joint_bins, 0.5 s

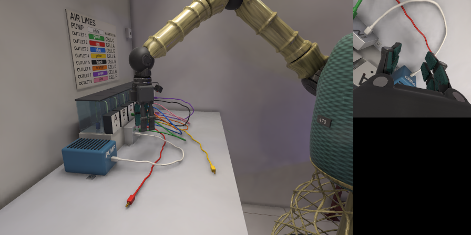R joints 134 9 27 90 -33 -54 8, 811 -79 140, 0 -1 -100, -45 89 -1, 60. Torso joints 528. Base. Camera 689 629 379, 0 -96 -29, -100 0 1

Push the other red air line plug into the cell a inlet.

105 108 158 111 111 123 74 137 130 128 128 128
